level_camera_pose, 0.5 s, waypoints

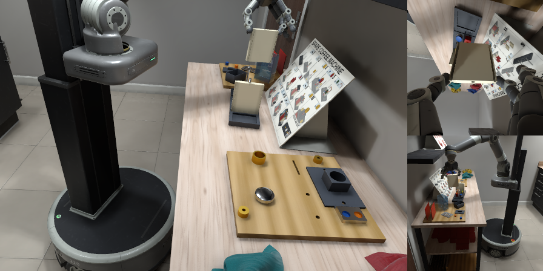R 260 238 1123, 8 81 -58, 99 1 14, 97, tips 0 -66 176, 30 97 176, 0 55 178, -30 95 177. Base. Camera 1329, 4 55 83, 100 -8 0
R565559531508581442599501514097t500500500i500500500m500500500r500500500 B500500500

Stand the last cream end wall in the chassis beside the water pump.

R554559519493581441599500488083t500528498m500460492r500500499
